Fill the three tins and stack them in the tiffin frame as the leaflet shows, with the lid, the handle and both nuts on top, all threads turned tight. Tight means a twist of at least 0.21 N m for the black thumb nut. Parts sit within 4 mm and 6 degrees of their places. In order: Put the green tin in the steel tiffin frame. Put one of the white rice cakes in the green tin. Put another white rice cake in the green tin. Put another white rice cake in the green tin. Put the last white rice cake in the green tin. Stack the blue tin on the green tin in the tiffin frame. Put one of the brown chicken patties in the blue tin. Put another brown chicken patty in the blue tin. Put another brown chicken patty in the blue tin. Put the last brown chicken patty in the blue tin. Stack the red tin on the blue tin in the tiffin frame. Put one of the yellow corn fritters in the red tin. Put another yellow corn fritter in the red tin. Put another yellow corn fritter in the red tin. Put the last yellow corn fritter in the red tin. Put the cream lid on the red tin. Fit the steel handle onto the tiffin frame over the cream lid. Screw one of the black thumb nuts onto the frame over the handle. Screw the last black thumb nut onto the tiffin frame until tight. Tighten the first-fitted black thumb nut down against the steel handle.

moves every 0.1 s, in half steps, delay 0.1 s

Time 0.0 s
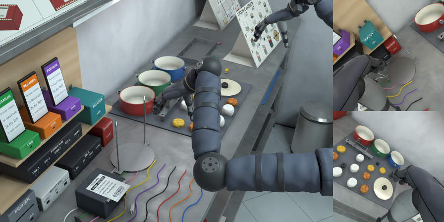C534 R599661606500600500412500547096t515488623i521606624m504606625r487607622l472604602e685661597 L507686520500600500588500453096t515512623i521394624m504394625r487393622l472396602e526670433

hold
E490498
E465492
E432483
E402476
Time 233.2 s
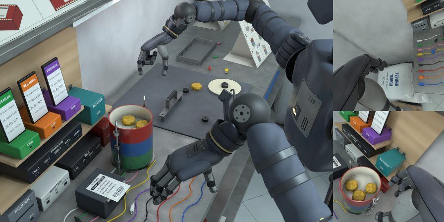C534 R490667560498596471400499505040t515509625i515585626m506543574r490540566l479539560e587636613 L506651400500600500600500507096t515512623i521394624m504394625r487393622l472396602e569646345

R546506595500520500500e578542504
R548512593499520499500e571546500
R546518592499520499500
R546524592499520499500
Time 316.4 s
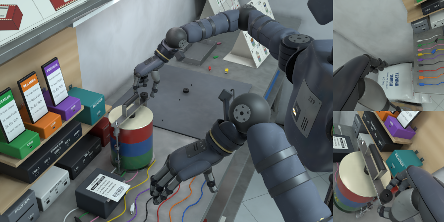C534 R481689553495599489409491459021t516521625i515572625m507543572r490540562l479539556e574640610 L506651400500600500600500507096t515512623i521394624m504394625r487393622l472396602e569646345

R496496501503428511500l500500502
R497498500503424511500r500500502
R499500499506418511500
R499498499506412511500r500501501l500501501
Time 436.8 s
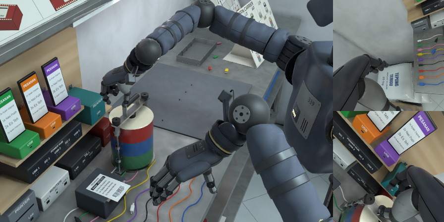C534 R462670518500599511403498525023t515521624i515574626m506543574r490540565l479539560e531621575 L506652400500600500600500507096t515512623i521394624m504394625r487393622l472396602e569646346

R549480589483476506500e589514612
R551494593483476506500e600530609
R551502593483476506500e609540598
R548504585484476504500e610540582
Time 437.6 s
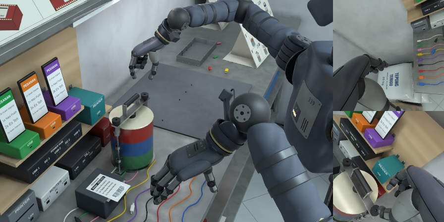C534 R480669552494599488400493494023t515520624i515574626m506543574r490540565l479539560e570633609 L507651401500600500600500507096t515512623i521394624m504394625r487393622l472396602e569646346

R503502508
hold
hold
hold
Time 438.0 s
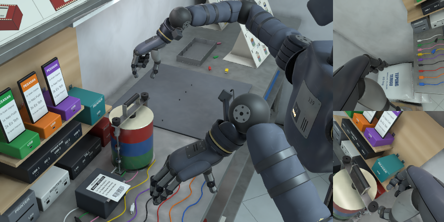C534 R481669553493599488401492493023t515520624i515574626m506543574r490540565l479539560e572633609 L506651400500600500600500507096t515512623i521394624m504394625r487393622l472396602e569646346

R500512500500496500500
R500528500500492500500
R500550500500488500500
R500566500501486501500
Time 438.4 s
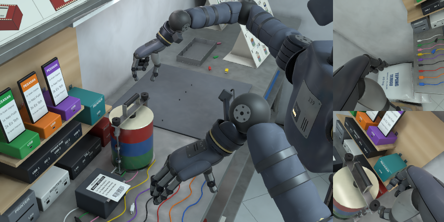C534 R481675553494599488401492488023t515520624i515574626m506543574r490540565l479539560e573635610 L506651401500600500600500507096t515512623i521394624m504394625r487393622l472396602e569646346

R500566500501490501500
R500554500501494501500
R500538500
R500524500
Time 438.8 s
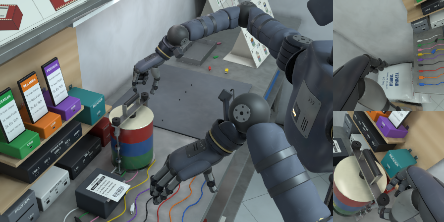C534 R481687553494599488402492482023t515520624i515574626m506543574r490540565l479539560e573637610 L506651401500600500600500507096t515512623i521394624m504394625r487393622l472396602e569646346

R500512500
hold
hold
Rt501504500i500495500
Rt501505500
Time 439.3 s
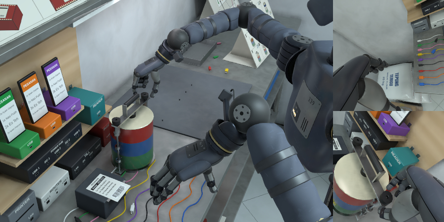C534 R480689553494599488402492482023t515520624i515574626m506543574r490540565l479539560e573637610 L506651401500600500600500507096t515512623i521394624m504394625r487393622l472396602e569646346

Rt500505500i500494500
Rt500504500i500494500
Rt500503500i500494500
Rt500503500i500494500
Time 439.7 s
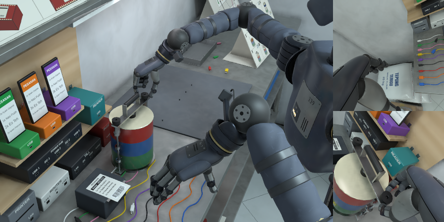C534 R480689553494599488402492482014t515526624i515566626m507543574r490540565l479539560e573637610 L506651401500600500600500507096t515512623i521394624m504394625r487393622l472396602e569646346

Rt500502500i500496499
Rt500508498i501491497m500500498r500500499l500501498
Rt501514496i502485495m500500497r500500497l501500497
Rt501515496i503484495m500500497l501500497
Rt501516496i503483495m500500497r500500497l501500497
Rt501515496m500500497r500500497
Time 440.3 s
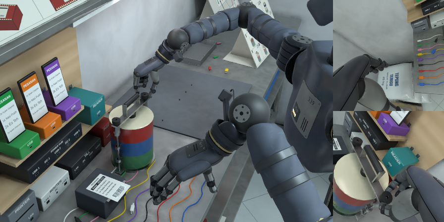C534 R480689553494599488402492483011t516528624i516564626m507544571r491540562l479539556e573637610 L506651401500600500600500507096t515512623i521394624m504394625r487393622l472396602e569646346

Rm500500497l500500498
Rm500500497r499500497l500500498
hold
Rm500500497r500501497l500501498
hold
Rm500500497
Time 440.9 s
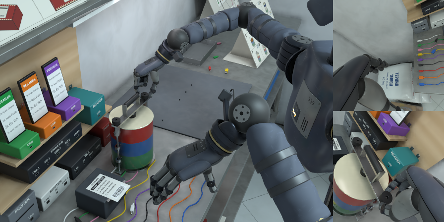C534 R480689553494599488402492483011t516528624i516564626m507544565r490541557l479540552e573637610 L506651401500600500600500507096t515512623i521394624m504394625r487393622l472396602e569646346

R501498499m500501498r499501499l500501499
hold
hold
R501500499499516499500t500515496m500501499r500502499l500501499
R503500500496532496500
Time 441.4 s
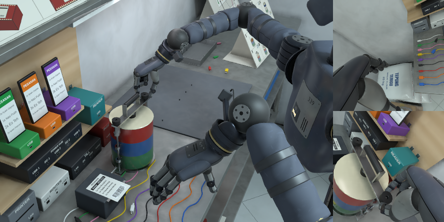C534 R480689553494599488402492484012t516528624i516564626m507545563r490541556l478541551e573637610 L506651401500600500600500507096t515512623i521394624m504394625r487393622l472396602e569646346

R503500500497544494500
R503498500497550494500e476490490 Le500498500
R501498501499534496500t505514496
R501498501499514499500
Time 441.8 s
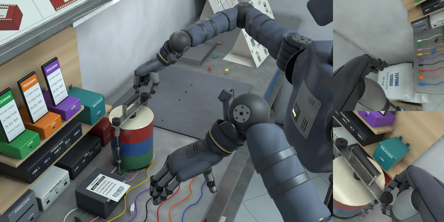C534 R480689552493599488401495516011t511529624i516564626m507545562r490543556l478542551e569636608 L506651400500600500600500507096t515512623i521394624m504394625r487393622l472396602e569646345

Rt508515496
R503500503500500500500
R503500500501502499500
R503498500500516497500
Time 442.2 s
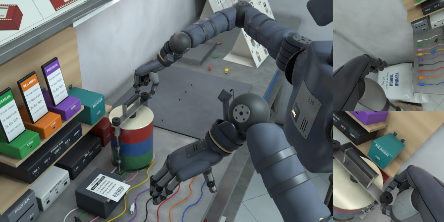C534 R480689553493599487402496519011t513528624i516563626m507545562r490543556l478542551e568636608 L506651401500600500600500507096t515512623i521394624m504394625r487393622l472396602e569646345

R503498500499530496500
R503500500497544494500
R503500500496550493500
R503498500497534494500t507515496i501485495
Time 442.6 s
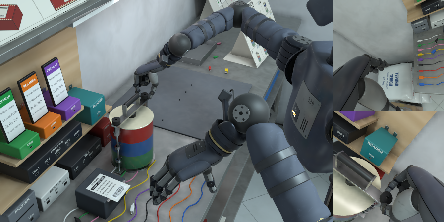C534 R480689553493599487410499543011t513528624i516563626m507545562r490543556l478542551e563635605 L506651401500600500600500507096t515512623i521394624m504394625r487393622l472396602e569646345

hold
hold
hold
R504500499500516497500
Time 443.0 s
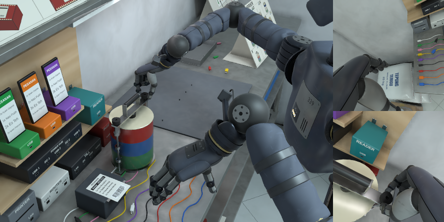C534 R480689553493599487415501552011t514528624i515563625m507545562r490543556l478542551e561635605 L506651401500600500600500507096t515512623i521394624m504394625r487393622l472396602e569646345

R504500499499532496500
R504500499496546493500e463484477
R504500499496552493500
R503498497497534494500t507516495
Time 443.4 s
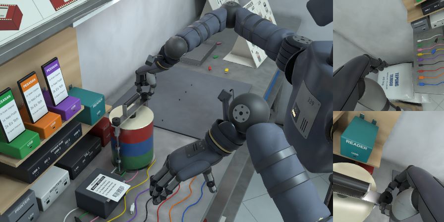C534 R480689553493599487431504573011t514528624i515563625m507545562r490543556l478542551e554633601 L506652401500600500600500507096t515512623i521394624m504394625r487393622l472396602e569646346

hold
R504500499
hold
R503500497500504497500
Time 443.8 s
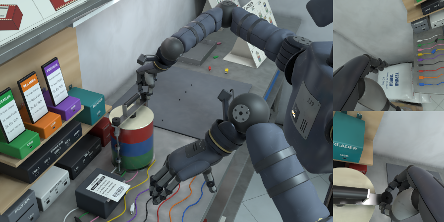C534 R481689553493599487439506579011t516528624i515563625m507545562r490543556l478542551e553633600 L506651401500600500600500507096t515512623i521394624m504394625r487393622l472396602e569646346

R503500497500516497500
R504500499497530494500
R503500497496544493500
R503500497496550493500
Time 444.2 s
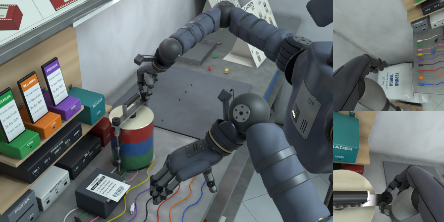C534 R481689553493599488453507588011t516528624i515563625m507545562r490543556l478542551e548633596 L506651401500600500600500507096t515512623i521394624m504394625r487393622l472396602e569646346

R503498497497534494500
hold
R503500497499502499500
hold
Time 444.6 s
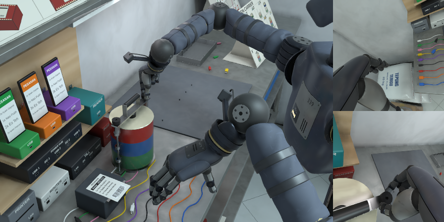C534 R481689553493599488471509595012t516528624i515563625m507545562r490543556l478542551e545633594 L506651401500600500600500507096t515512623i521394624m504394625r487393622l472396602e569646346

R503500497499498499500t503512497i501489497
R503500497499486501500t501504499i500496499
R503500497500466503500t500499500i500501500
R503500497503438506500t500498500i500502500
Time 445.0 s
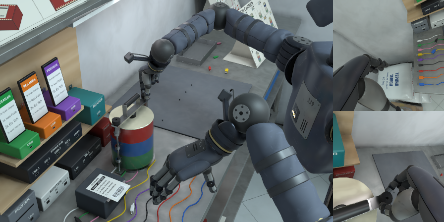C534 R481689553493599488464509593013t515527624i515564625m507545562r490543556l478542551e548633596 L506651401500600500600500507096t515512623i521394624m504394625r487393622l472396602e569646346

R504500499504416510500t500496500i500502500e564504544
R503500500506406511500t500495500i501502500
R500500500506404511500t500496500i501505499m500499505r500498504l500498504
R499500499506404511500m500499506r500499504l500499503
